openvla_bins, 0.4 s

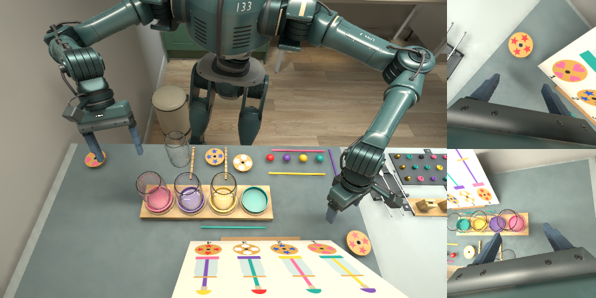R -257 10 555, 14 87 47, -98 19 -6, 86. L 336 172 631, 14 71 69, -86 43 -27, 88. Base. Camera 726, 2 -53 -84

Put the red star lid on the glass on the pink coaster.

93 117 162 153 154 170 200 171 183 125 119 107 89 203 128 128 128
